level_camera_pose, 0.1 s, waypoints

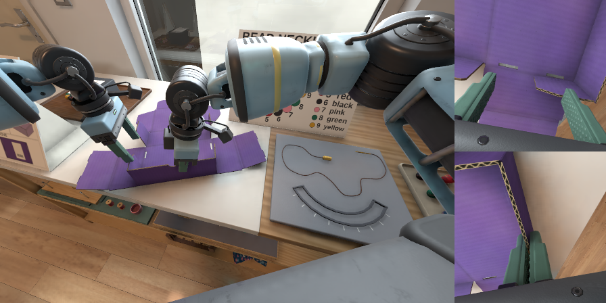R -116 348 251, -25 97 -5, 19 0 -98, 3. L -264 329 305, 13 99 0, 19 -3 -98, 79. Base. Head -13 49. Camera 1229, 0 76 65, 100 0 0
R471587313475597495519500402003 L434582326513599500519497402079 B500500500 E500500

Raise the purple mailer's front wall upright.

R471590313475597495520500402000 L433579328513599501519498402079 E499498
